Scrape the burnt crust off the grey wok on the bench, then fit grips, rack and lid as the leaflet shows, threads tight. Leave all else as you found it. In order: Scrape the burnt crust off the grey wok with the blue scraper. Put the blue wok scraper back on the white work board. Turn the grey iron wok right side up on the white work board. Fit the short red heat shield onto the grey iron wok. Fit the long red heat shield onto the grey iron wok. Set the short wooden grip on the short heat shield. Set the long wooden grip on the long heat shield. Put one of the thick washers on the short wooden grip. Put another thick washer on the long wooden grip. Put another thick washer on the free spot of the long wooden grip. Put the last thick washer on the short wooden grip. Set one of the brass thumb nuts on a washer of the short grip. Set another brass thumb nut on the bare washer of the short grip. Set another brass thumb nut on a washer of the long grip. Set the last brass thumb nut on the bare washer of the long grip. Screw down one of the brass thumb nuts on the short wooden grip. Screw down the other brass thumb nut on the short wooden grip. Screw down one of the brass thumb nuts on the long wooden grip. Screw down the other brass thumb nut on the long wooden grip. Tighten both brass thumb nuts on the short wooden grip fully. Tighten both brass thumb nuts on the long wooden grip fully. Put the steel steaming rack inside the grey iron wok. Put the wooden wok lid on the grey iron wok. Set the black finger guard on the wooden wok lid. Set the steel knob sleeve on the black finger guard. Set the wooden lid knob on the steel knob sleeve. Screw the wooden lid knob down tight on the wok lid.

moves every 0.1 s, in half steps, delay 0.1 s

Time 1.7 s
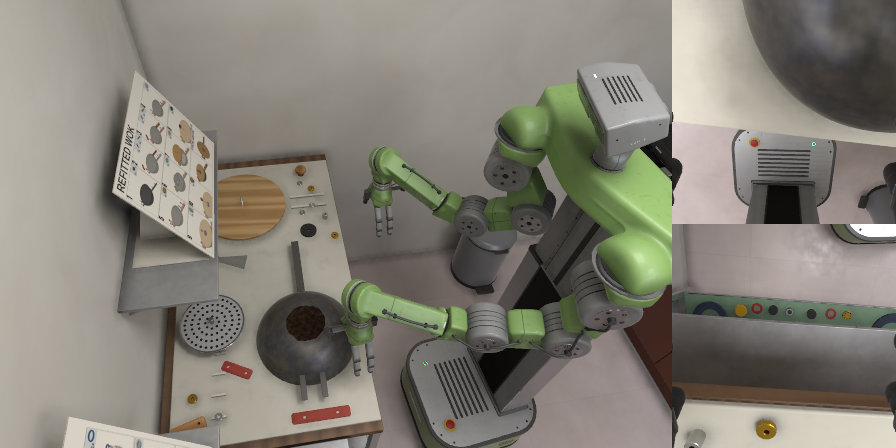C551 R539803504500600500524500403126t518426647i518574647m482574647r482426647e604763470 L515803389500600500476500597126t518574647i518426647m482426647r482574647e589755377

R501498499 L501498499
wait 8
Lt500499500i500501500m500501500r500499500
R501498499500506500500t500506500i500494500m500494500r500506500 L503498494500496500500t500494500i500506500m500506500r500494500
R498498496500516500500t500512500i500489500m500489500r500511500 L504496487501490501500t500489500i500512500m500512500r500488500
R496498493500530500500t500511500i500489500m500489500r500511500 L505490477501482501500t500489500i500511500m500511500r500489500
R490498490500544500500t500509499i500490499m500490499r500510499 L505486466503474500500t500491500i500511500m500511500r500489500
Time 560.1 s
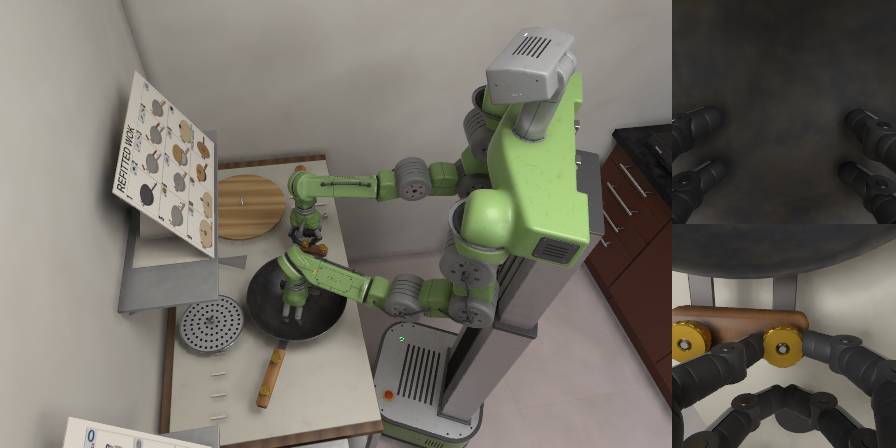C551 R480807483500600500402500521016t518483646i518516646m482505645r482495645e556738484 L473824429499600501471501404071t518543647i518457646m482457647r482543646e545759400

R500500500500512500500
R500500500499510499500
R500500500499508499500
R500500500500508500500
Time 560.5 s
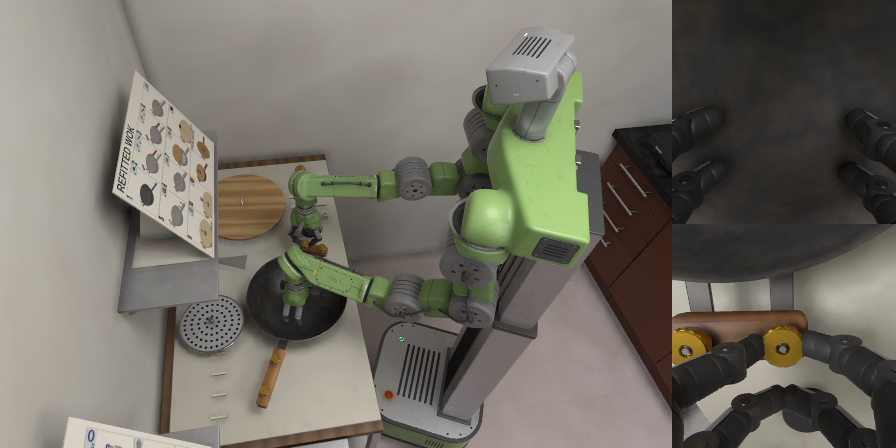C551 R480807483500600500404500527017t517483646i518516646m482505645r482495645e556738484 L473824429499600501471500404070t518543647i518457646m482457647r482543646e545759400

R500500500500508500500
R500500500500508500500
R500500500500508500500 Lr500495502
Li500503502
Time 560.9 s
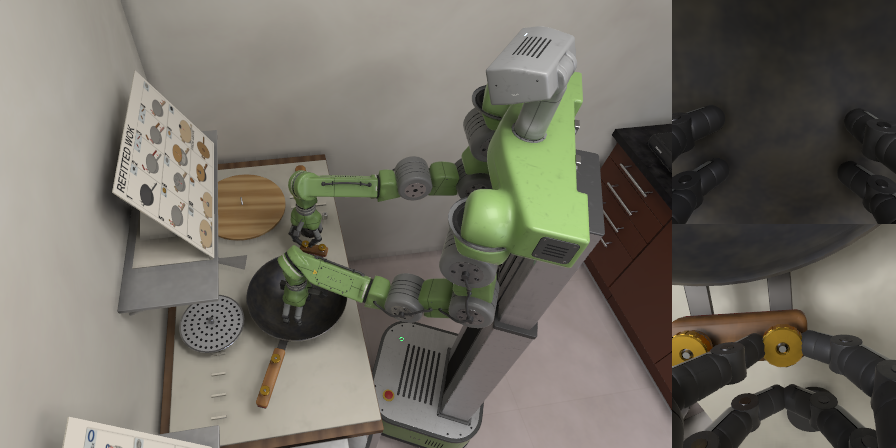C551 R480807483500600500405500531017t517483646i518516646m482505645r482495645e556738484 L473824429499600501471500404070t518543647i518457646m482457647r482543646e545759400

hold
hold
R500500500500508500500
R501500499500516500500 Lm500499500r500496501
R501500499500524500500
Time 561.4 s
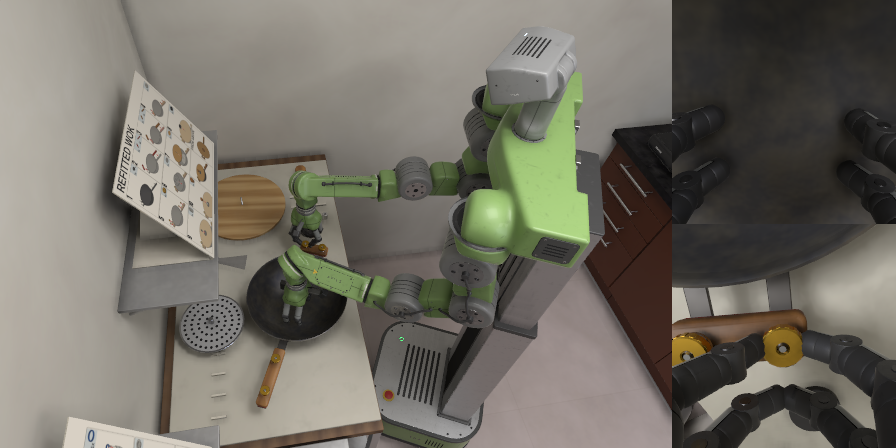C551 R480807483500600500406500535017t517483646i518516646m482505645r482495645e557738484 L473824429499600500471500404071t518543647i518457647m482457647r482543647e545759400

R501500499500528500500 L506524497i500503501r500496500
R503500497500528500500
R501500499500522500500
hold
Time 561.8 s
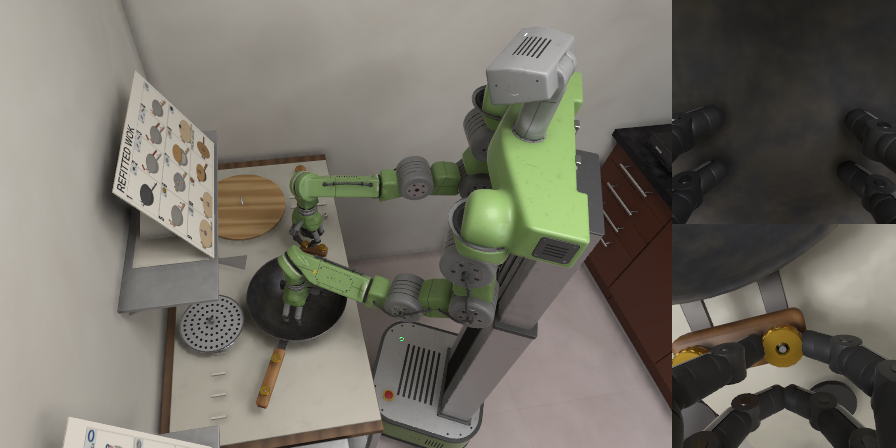C551 R481807482500600500414500551017t517483646i518516646m482505645r482495645e557737484 L473824429499600501471500404071t518543647i518457647m482457647r482543647e545759400

R500500500499506499500
Li500504501
hold
Rt501520491i500470484m500475484r500525484
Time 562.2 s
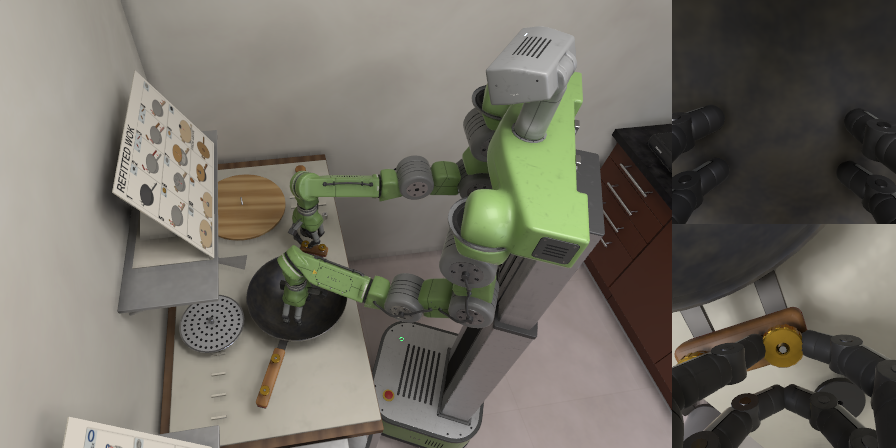C551 R481807482500600500415500553017t517483646i518516647m482505645r482495645e557737484 L473824429499600501471500404071t518543647i518457647m482457647r482543646e545759400

Rt500507498i500489496m500491496r500509496
Rt500499500i500501500m500501500r500499500
Rt500499500i500501500m500501500r500499500
R500500500t501499500i500501500m500501500r500499500
Rt500498500i500501500m500501500r500499500
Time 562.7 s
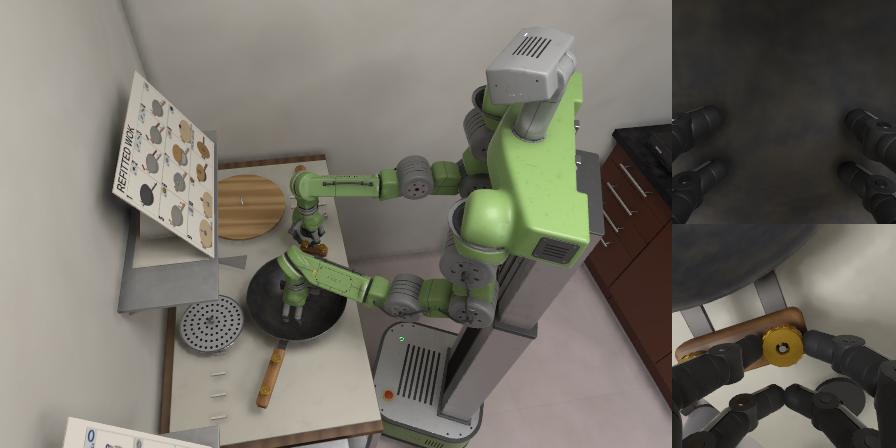C551 R481807482500600500416500554021t517481646i518518647m482507646r482493646e557737484 L473824429499600501471500404071t518543647i518457647m482457647r482543646e545759400

Rt501495500i500505500m500507500r500493500
Rt501491499i500509499m500516500r500484500
Rt501494500i500506499m500515501r500485501
Rt501498500i500502500m500511501 Lr500496501
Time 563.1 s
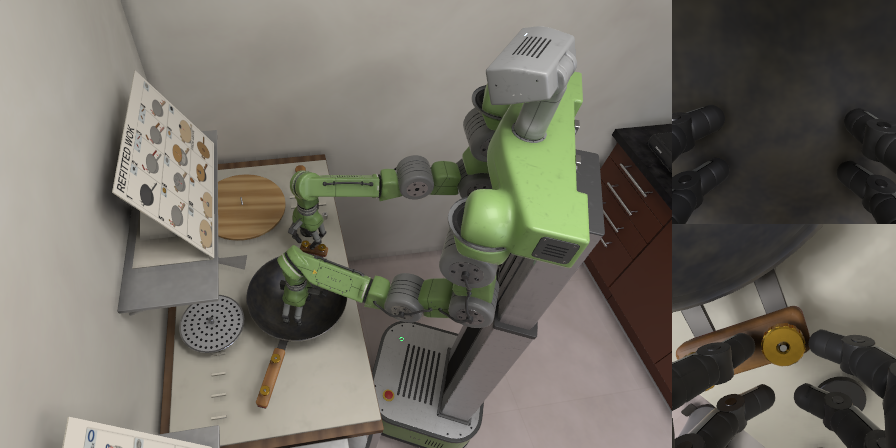C551 R481807482500600500416500554035t518474646i518525647m482517646r482483646e557737484 L473824429499600501471500404071t518543647i518457647m482457647r482543646e545759400

Rt500502500 Lm500501500
R499494499t500502500r500498500
R499486499 Li500504501
R499474499m500501500r500499500
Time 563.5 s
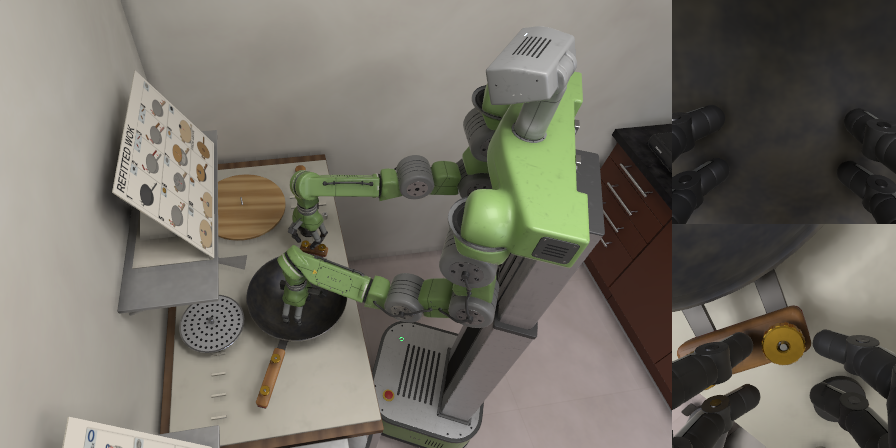C551 R481805482500600500416500554034t518475646i518525647m482524646r482476646e557736484 L473824429499600501471500404070t518543647i518457647m482457647r482543646e545759400

R500468500
R499470501
R500480500
hold
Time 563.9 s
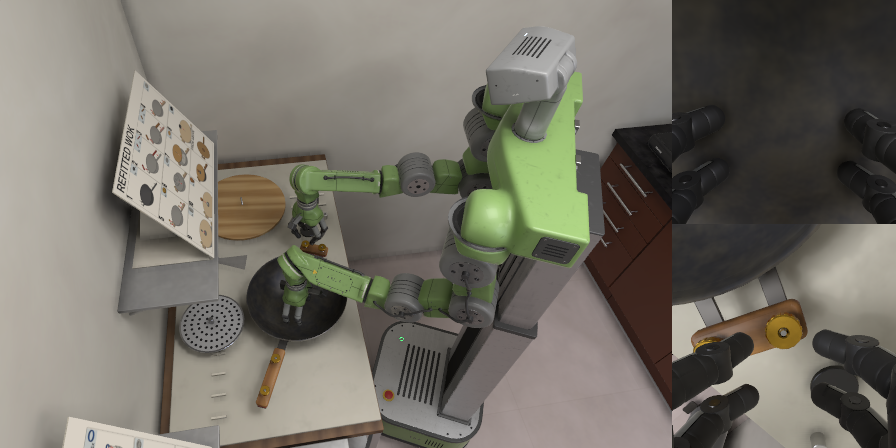C551 R481800482500600500416500554034t518475646i518525647m482525646r482476646e558734484 L473824429499600501471500404070t518543647i518457646m482457647r482543646e545759400

R499498499
hold
hold
R501500499500494500500
R504500498500486500500 Lm500500501
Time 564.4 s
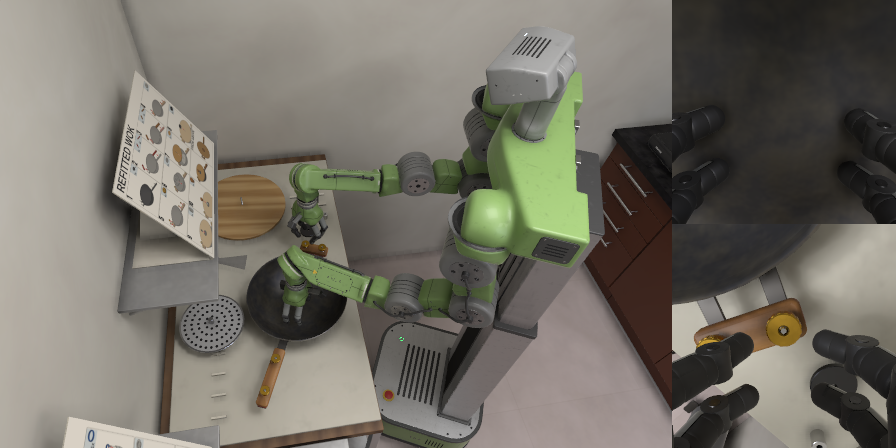C551 R481799482500600500416500554034t518475646i518525647m482525647r482476646e558734484 L473824429499600501471500404070t518543647i518457646m482457647r482543646e545759400

R511502497500472500500 Lm500500501
R517502494500460500500 Li500504501m500499500
R522502491500448500500 Lm500499500
R527502489500438500500 Lm500500499
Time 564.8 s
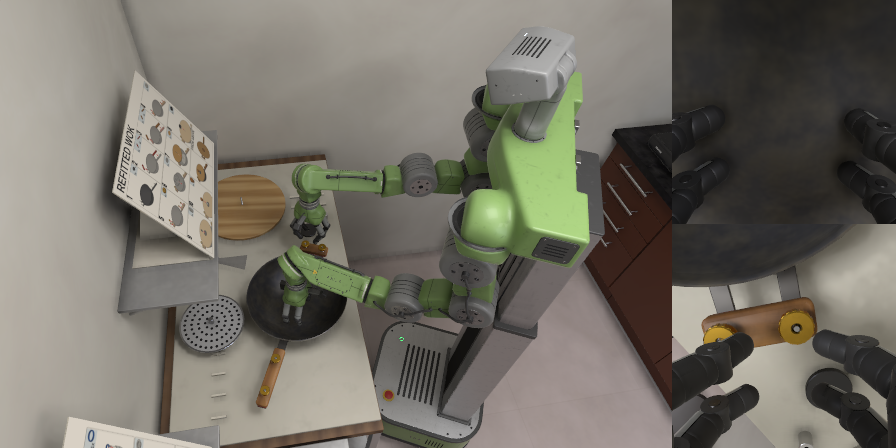C551 R483799482500600500408500538034t518475646i518525647m482525647r482476646e560735484 L473824429499600501471500404070t518543647i518457647m482457647r482543647e545759400

R528502491500436500500
R527504492501442499500
R520506494501454499500 Lm500500501
R514506494500466500500 Lm500500501
